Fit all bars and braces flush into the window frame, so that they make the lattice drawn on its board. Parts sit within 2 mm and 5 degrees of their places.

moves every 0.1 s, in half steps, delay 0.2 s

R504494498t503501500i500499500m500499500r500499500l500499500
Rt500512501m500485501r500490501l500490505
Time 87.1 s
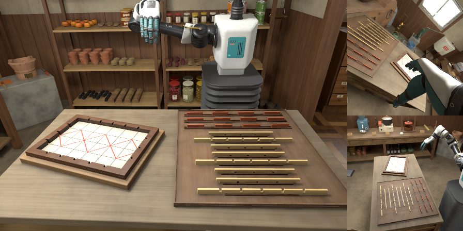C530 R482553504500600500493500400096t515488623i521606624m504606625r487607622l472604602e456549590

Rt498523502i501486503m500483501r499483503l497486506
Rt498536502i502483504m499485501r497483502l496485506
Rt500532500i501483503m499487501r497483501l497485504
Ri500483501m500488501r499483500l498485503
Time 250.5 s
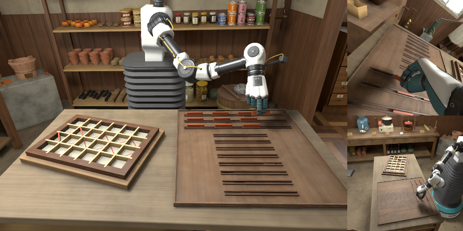C530 R579616455515599501476505403000t515539625i521554625m505554624r491538559l479538555e517596525

R498496504 B502493427
B502493422
B502492419
B502492417
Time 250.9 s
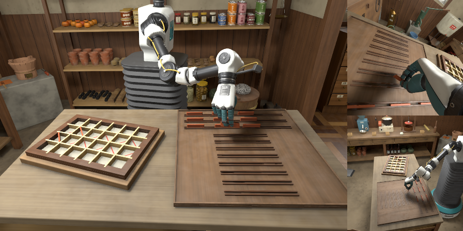C530 R543616436515599498458505410000t515539625i521554625m505554624r491538559l479538555e497596516

B503492417
B502492417
B502492419
B502493423
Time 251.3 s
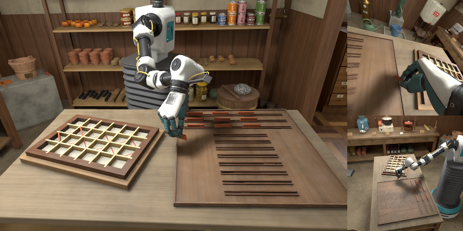C530 R495616422514599495437505422000t515539625i521554625m505554624r491538559l479538555e469596511

R498494504500500500500 B502494429
B502494437
B502494444
B502495452
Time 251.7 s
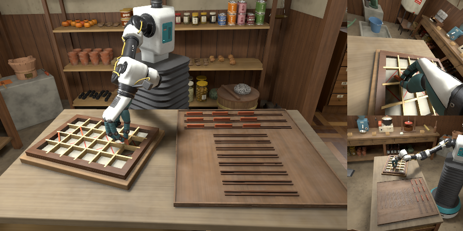C530 R449616420513599492422505437000t515539625i521554625m505554624r491538559l479538555e443596513

B501497461
B501498473
B500499484
R502496504
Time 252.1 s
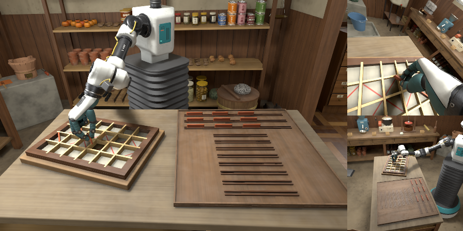C530 R422616423512599490415505448000t515539625i521554625m505554624r491538559l479538555e427596516

hold
hold
hold
hold
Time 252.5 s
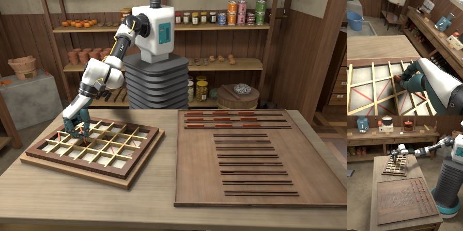C530 R419616425511599490414505450000t515539625i521554625m505554624r491538559l479538555e424596518

hold
R500496504500502500500
R500498506500506502500
R500500506500508502500
R500502506500508502500
R500502504500506500500
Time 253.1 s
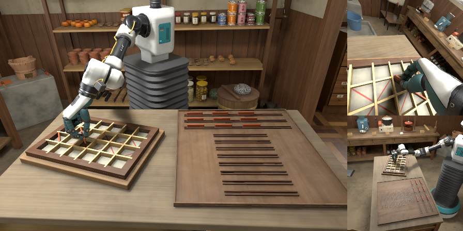C530 R419616425511599490413505451000t515539625i521554625m505554624r491538559l479538555e424596518

R500502504
R500504504
R500508504498500500500
R500506506496500498500
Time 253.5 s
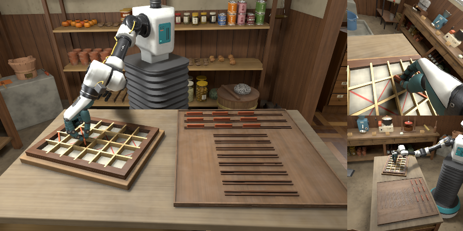C530 R419617425510599490411504455000t515539625i521554625m505554624r491538559l479538555e426597517

R498502508496500498500
R495498510
R497498510502500502500
R500500506508500504500
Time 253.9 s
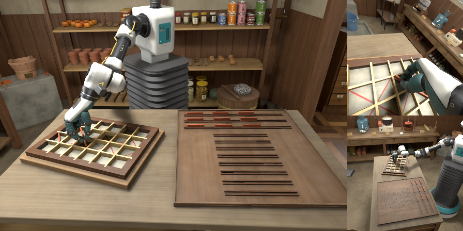C530 R418619425511599488411504455000t515539625i521554625m505554624r491538559l479538555e424598519

R502502500514500507500
R502506498518500509500
R502506498518500509500
R504506498514500507500
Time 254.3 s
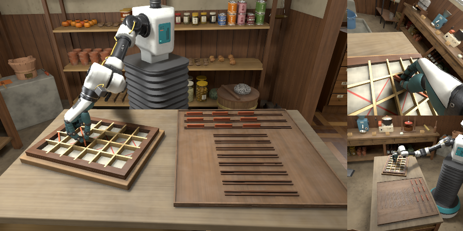C530 R418620426509599492411504455000t515539625i521554625m505554624r491538559l479538555e426597518

R504506500
R502506502502500502500
R500506504
hold
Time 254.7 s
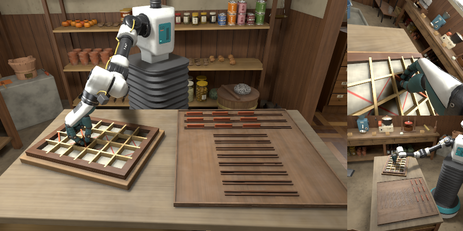C530 R418622425504600502411505455000t515539625i521554625m505554624r491538559l479538555e434594514

hold
hold
Rt501495500i500503500m500503500
Rt502497499
Rt503497499i499503500m501503500
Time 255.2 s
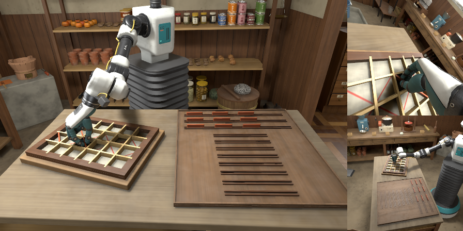C530 R418623425504600502411504455000t515539625i521554625m505554624r491538559l479538555e434594515

Rt501496499i499503500m501503500
Rt499494501i500503500m501503500
Rt498496501m500503500
Rt498498501i501501500m499504501
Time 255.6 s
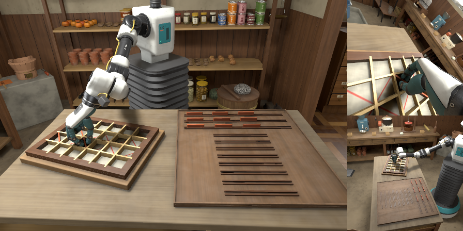C530 R418623425504600502411504455007t518535624i521558625m506557623r491538559l479538555e434594515

hold
Rm499503501
R500498504m499502501
Rm499501501
Rm500499501
R500498504m500497500
R500490504m501496500
R500474504m501497499
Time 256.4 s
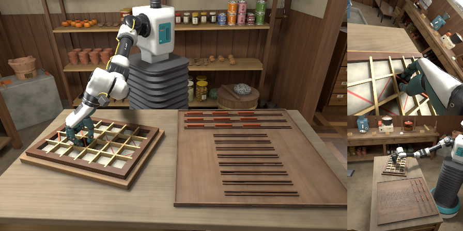C530 R418623425504600502411504455014t515531625i522560625m504560624r491538559l479538555e434594514

R516458503500496500500m501499499
R544454504500488500500m500502501
R576464506500480502500i500499501m499503502
R596480507498472502500
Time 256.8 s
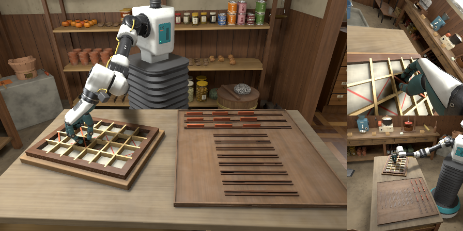C530 R420618425504600502411504454012t515531625i522560625m506557623r491538559l479538555e435593514

R608492508498470502500
R612498508498468502500
R610498506498468502500
R608496506498468502500
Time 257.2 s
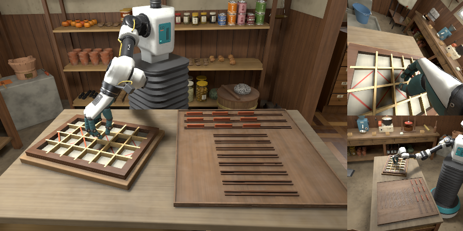C530 R438615426502600502421503439013t515531625i522559626m504559625r491538559l479538555e443596515

R600496507498472500500
R590496507498476500500
R570498506498480500500
R552498505498484502500
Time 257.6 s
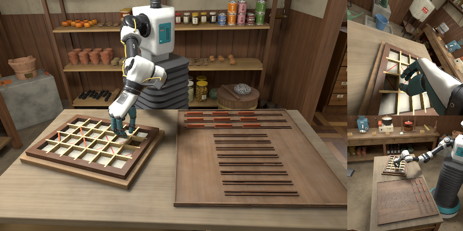C530 R458615427501600501435501424013t515531625i522559626m504559625r491538559l479538555e454599517

R532498504500490500500
R516496503
hold
hold
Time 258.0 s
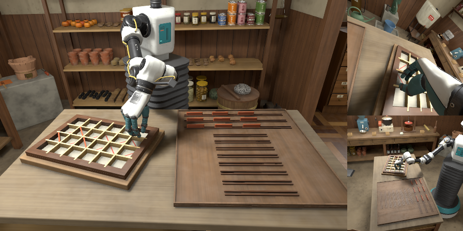C530 R468616427500600501442501418013t515531625i522559626m504559625r491538559l479538555e460599518

R500496504498500500500
hold
B500500503
B500500513
B500500527
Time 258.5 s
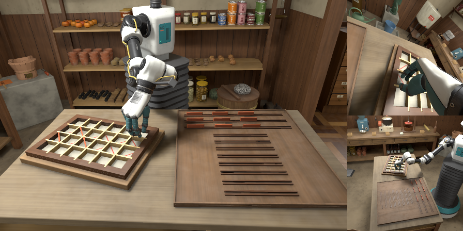C530 R468616427500600500442500418013t515531625i522559626m504559625r491538559l479538555e460599518

B500500542
B501500554
B501500564
B501500572
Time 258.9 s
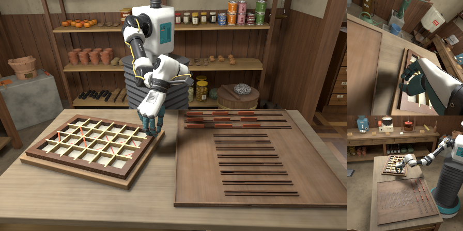C530 R489616427500600500452500412013t515531625i522559626m504559625r491538559l479538555e472599517

B500500576
B500500577
B500500576
B501499572
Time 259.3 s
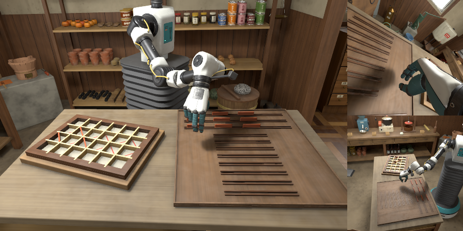C530 R526616433500600500469500405013t515531625i522559626m504559625r491538559l479538555e489599518

B501499564
B501500554
B500500543
B500500529
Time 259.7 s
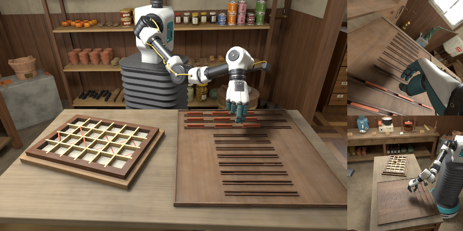C530 R562616446500600500488500401013t515531625i522559626m504559625r491538559l479538555e510599523

B500500514
hold
hold
R498510502 B500500500
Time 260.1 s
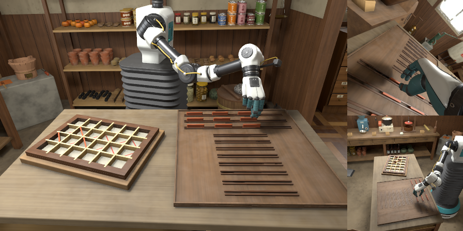C530 R574616453500600500495500400013t515531625i522559626m504559625r491538559l479538555e519599526

R498522500
R496538500
R496542500
R496542500
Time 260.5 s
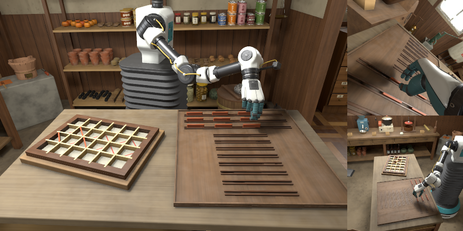C530 R574619453500600500495500400013t515531625i522559626m504559625r491538559l479538555e518600526

R498530502
R500514504
R500502504
hold
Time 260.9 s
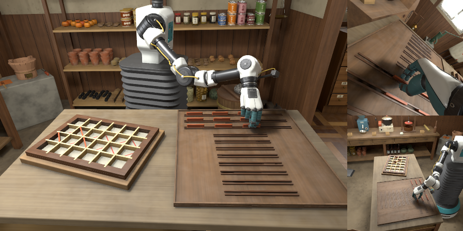C530 R574627452500600500495500400013t515531625i522559626m504559625r491538559l479538555e516603527

R498496502
hold
Rt499507500i500494499m500495498
hold
Rt500508499i499494498m500495498
Rt501508498i499495498m500495498
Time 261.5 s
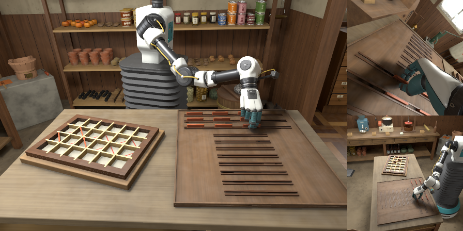C530 R574627452500600500495500400011t515532625i522558625m504559625r491538559l479538555e516603527

Rt502513496i499494497
Rm500495498
Rt502513496i499494497
Rt502513496
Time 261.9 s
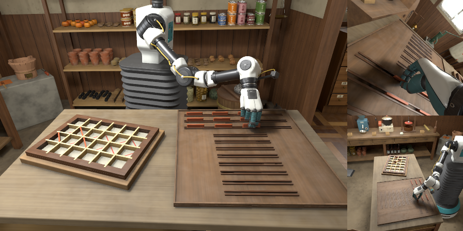C530 R574627452500600500495500400001t515538625i521554624m504554623r491538559l479538555e516603527

Rm500495497
Rt503514495i501494498m500494497
hold
hold
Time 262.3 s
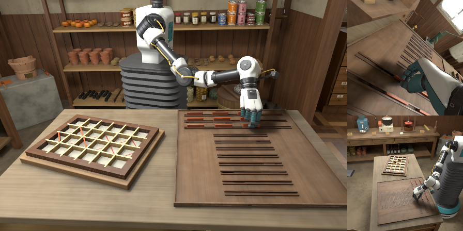C530 R574627452500600500495500400000t515539625i520554624m504554623r491538559l479538555e516603527

R500480502
R500462504500502500500
R502440506500506498500
R503436512502510496500
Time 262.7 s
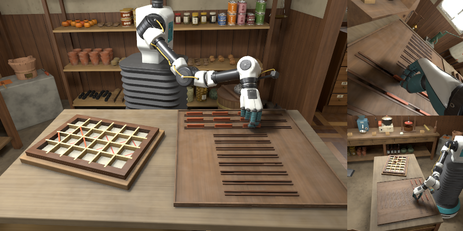C530 R574627452500600500496500400000t516539624i522554624m504554623r491538559l479538555e516603527

R511448521503518490500
R517472527503524486500
R519492529503526484500
R515498525505522486500
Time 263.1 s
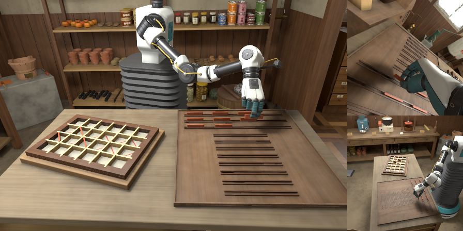C530 R575616454503600501489501401000t516539624i522555624m504553623r491538559l479538555e519599527

R511498519505518490500
R507496514502512494500
R503496510500506496500
hold
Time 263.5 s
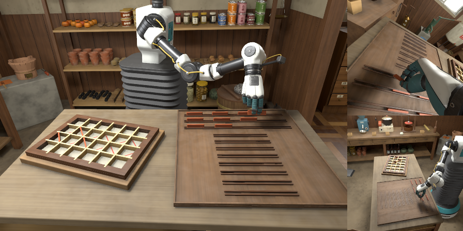C530 R579616458513599502474506403000t516539624i522555625m504553623r491538559l479538555e522599529

hold
hold
B500500498
B500500490
